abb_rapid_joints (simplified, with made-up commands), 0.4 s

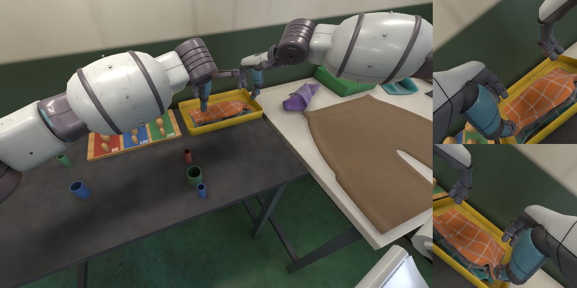R joints 109 85 -83 115 60 -50 41, 695 -472 127, 10 0 -99, 99 0 10, 52, tips 21 22 153, 30 94 154, 6 94 154. L joints 109 5 -84 94 37 -78 70, 732 -294 123, 12 -6 -99, -93 34 -14, 52, tips 21 -22 153, 29 -94 155, 6 -94 155. Torso joints 383. Head -32 49. Camera 219 -41 530, 56 -35 -75, -52 -85 0
T_ROB_R: MoveAbsJ [108.7,84.8,-83.1,115.1,59.9,-50.1,41.2], v10, fine, tool0;
T_ROB_R: g_MoveTo 51.7;
T_ROB_R: Set_thumb [21.1,22.0,152.9];
T_ROB_R: Set_index [29.9,94.1,154.5];
T_ROB_R: Set_middle [5.8,94.1,154.2];
T_ROB_L: MoveAbsJ [108.9,4.9,-83.6,93.9,36.9,-78.2,69.7], v10, fine, tool0;
T_ROB_L: g_MoveTo 51.9;
T_ROB_L: Set_thumb [21.5,-21.7,153.4];
T_ROB_L: Set_index [29.5,-93.7,154.8];
T_ROB_L: Set_middle [5.7,-94.3,154.6];
Set_torso [383.1];
Set_head [-31.5,48.7];

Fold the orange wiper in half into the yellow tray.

T_ROB_R: MoveAbsJ [108.8,84.6,-82.9,114.9,60.6,-50.2,40.6], v10, fine, tool0;
T_ROB_R: g_MoveTo 52.2;
T_ROB_R: Set_thumb [21.2,21.2,153.0];
T_ROB_R: Set_index [29.9,93.7,154.4];
T_ROB_R: Set_middle [5.9,93.5,154.1];
T_ROB_L: MoveAbsJ [109.6,5.0,-84.1,94.0,37.4,-78.0,70.2], v10, fine, tool0;
T_ROB_L: g_MoveTo 52.0;
T_ROB_L: Set_thumb [21.6,-21.4,153.4];
T_ROB_L: Set_index [29.4,-93.8,154.8];
T_ROB_L: Set_middle [5.8,-93.9,154.5];
